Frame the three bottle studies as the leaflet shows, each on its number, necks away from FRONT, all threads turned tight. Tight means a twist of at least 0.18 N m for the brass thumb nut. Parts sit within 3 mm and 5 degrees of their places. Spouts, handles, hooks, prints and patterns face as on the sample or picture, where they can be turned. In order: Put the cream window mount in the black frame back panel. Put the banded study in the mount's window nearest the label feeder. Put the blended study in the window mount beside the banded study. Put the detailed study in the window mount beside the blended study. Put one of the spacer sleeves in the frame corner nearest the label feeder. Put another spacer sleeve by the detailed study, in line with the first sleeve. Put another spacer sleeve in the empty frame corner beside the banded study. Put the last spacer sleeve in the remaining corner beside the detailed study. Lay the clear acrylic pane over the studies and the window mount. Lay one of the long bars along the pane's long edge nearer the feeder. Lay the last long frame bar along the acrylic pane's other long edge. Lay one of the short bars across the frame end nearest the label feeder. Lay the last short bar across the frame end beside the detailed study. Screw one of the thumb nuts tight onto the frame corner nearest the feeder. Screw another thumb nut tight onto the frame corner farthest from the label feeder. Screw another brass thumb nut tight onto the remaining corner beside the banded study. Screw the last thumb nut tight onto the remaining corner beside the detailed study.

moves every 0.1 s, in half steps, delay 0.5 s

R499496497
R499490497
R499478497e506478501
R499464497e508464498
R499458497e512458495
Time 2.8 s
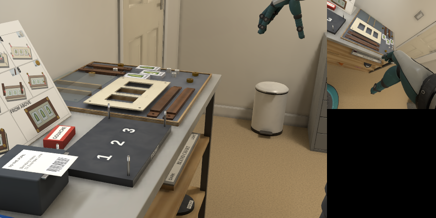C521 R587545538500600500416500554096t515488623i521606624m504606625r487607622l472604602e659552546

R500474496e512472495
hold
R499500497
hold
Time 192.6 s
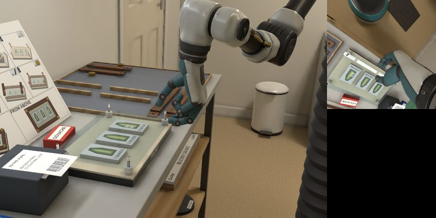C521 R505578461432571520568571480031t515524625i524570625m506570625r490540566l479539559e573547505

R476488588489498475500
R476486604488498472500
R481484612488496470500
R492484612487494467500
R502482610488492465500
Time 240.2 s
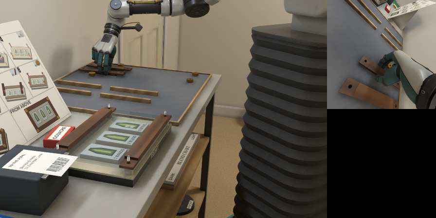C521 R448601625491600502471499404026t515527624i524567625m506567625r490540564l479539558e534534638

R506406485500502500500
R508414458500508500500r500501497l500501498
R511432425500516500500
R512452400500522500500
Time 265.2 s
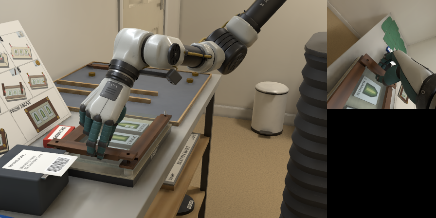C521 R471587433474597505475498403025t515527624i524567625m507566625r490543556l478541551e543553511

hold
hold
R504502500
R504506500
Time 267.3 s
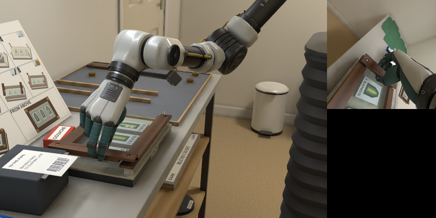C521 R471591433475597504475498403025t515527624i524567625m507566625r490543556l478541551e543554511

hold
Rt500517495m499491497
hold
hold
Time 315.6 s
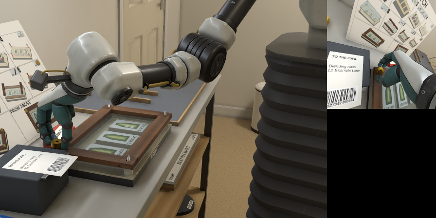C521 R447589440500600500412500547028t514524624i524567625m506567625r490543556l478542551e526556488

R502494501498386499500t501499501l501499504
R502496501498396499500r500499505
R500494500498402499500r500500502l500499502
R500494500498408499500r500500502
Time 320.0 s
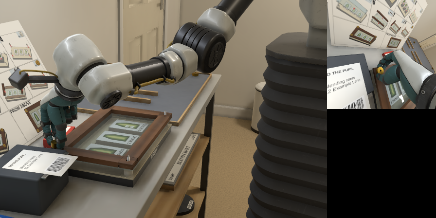C521 R447589440500600500454500589017t514531624i524562625m506563625r490543556l478542551e521539468

R503494499501496498500t499500500i500499500m500500501
R503494499501478498500t500498500i500502500m500502500
R502494501500450500500t500496500i500504500m500504500
R503496502500424500500t500494500i500505500m500505499r500499502l500499501
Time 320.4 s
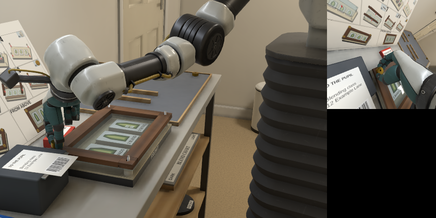C521 R447589440500600500459500591017t515531624i524563625m506563625r490543556l478542551e521539468

R505496503500404500500m500505500r500497503l500500503
R505496503500390500500t500497500i500503500m500502500r500498506l500499503
R503496502500380500500r500499504l501498506
R502496501500376500500
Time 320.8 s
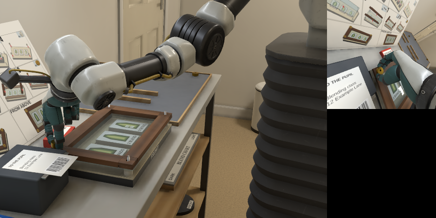C521 R447589440500600500451500587021t515529624i524565625m506566625r490543556l478542551e522543471

R502496501500376500500r500500502l500500503
R502496501498378499500r500500502l500500502
R503494499498380499500r500500502
R503494499498382499500r500500502
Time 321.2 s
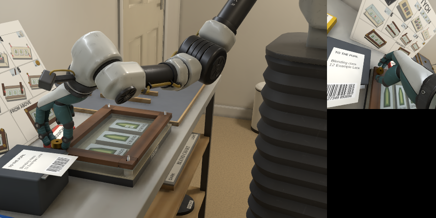C521 R447589440500600500408500538031t515524624i524569625m506571625r490540560l478541554e526557490

R503494499498390499500r500500502
R500494500498400499500r500500502
R500494500498406499500
R500496500498408499500
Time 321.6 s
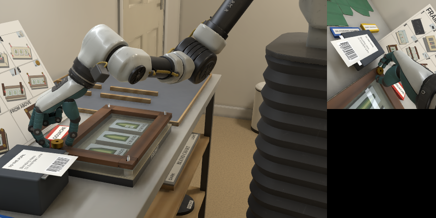C521 R447589440500600501410501457031t515524624i524570625m506570625r490540563l478539559e519557513

R501496498498408499500m501502501
R502496497498410499500m501504501
R503496495499416497500
R505496496501422498500m501505502
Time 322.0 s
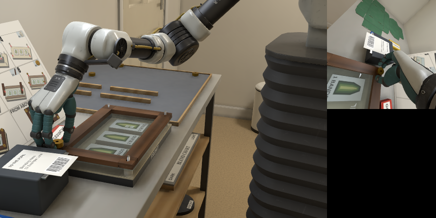C521 R447589440499600501468501405030t515524624i524570625m506568624r490540566l478539559e509548520

R506496497501450498500m500506502
R508496498500476500500
Rm500506501
hold
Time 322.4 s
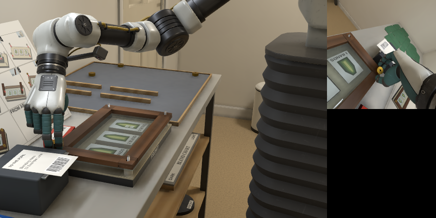C521 R446589440499600500520500402029t515524624i524570625m506567624r490540566l478539559e503541508

hold
R504498500503502499500t500504500i500496500m500496500
Rm500495500
R504498500503504499500t500504500i500496500m500495500
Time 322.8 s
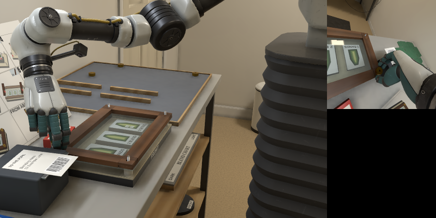C521 R446589440499600499548499412030t515524624i524570625m506568625r490540566l478539559e501536499

R504496500500504500500t500499500i500496500m500495499
R503496502500510500500i500496500m500497500
R503496502500520500500t501510497i499497499m500496498r500500499
R502496504502546501500t503527492i498491497m499489496r500500497l501500498
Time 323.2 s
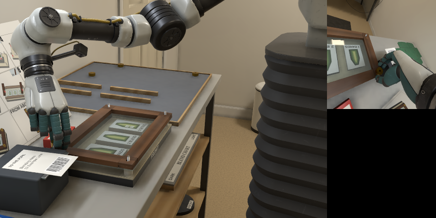C521 R447589440499600499548500412027t515526624i524568625m506568626r490540566l478539559e501536499

R502498504502570501500t505540483i497484493m499483491
R504496500500586500500t506540481i497481492m499482491r500500497l501501497
R505496499498590499500t505538482i497480492m499481491r500500497
R505496499497592501500t505534484i497482493m499483492l501500498
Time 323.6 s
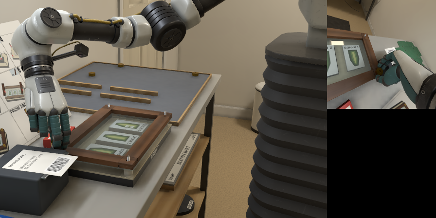C521 R447589440500600500544500410022t515525624i524563625m506563625r490540566l478539559e502538502

R505496499499594502500t505530487i497485494m500485493r500500497l500500498
R504496498500596500500t505525491i498489497m501489495l500500498
R504496498500602500500t505519493i498491497m500491496r500501497l500500498
R504496498500610500500t505515495i498493498m499492497l500501498
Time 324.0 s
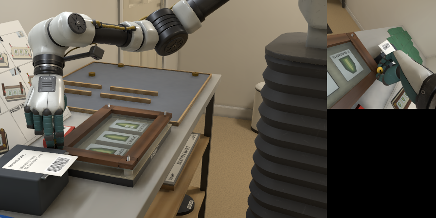C521 R447589440500600501498501400016t514531624i524562624m506561624r490540562l479540556e506545518

R504496498500618500500t505511497i498495499m500494498r500501498l500501498
R504496498502622501500t504510498m500495498r500501498
R504496498503622499500t504512497i499493498m500493497l500501499
R504496498503620499500t503515496i499491497m500492497r499501499l500501499
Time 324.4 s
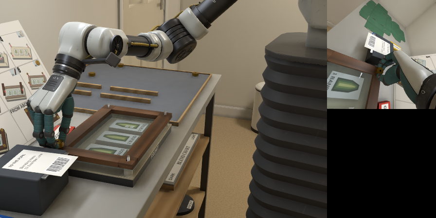C521 R447589440500600500432500426016t513531624i524562625m506562625r490540559l479540554e514554519

R502496497503620499500t503514496r499502499
R504496498503622499500t503515496
R504496498503612499500
R504496498503596499500
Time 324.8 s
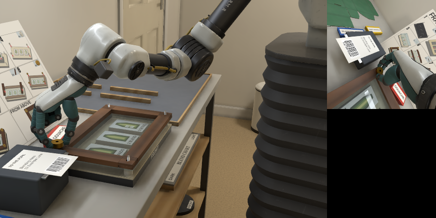C521 R447589440500600499400500497018t514530624i524563625m506562625r490541557l478541552e524560500

R504496498501580498500
R504494498501552498500t505515496i498493498
hold
hold
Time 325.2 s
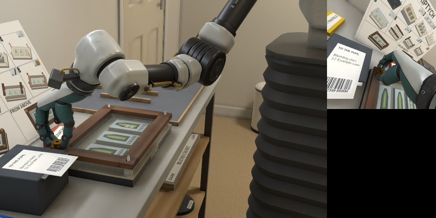C521 R447589440500600500428500569017t513530624i524562625m506562625r490543556l478542551e524550478

R505496499500500500500t506514496
hold
hold
hold
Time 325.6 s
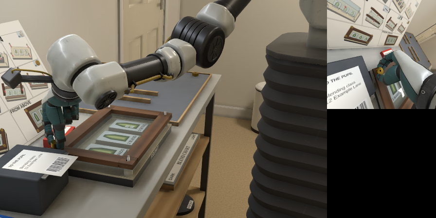C521 R447589440500600500458500591017t513530624i524562625m506562625r490543556l478542551e520538468

R502496501500500500500
hold
hold
hold
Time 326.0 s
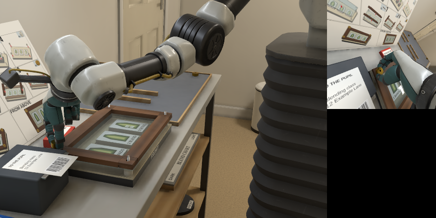C521 R447589440500600500458500591017t514530624i524563625m506562625r490543556l478542551e521539468

R503496499501498498500t503509498i499496499m500496499
R504496498501490498500t500501500i500499500m500499500
R504496498501464498500t500498500i500502500m500502500
R504496498501438498500t500496500i500504500m500504500
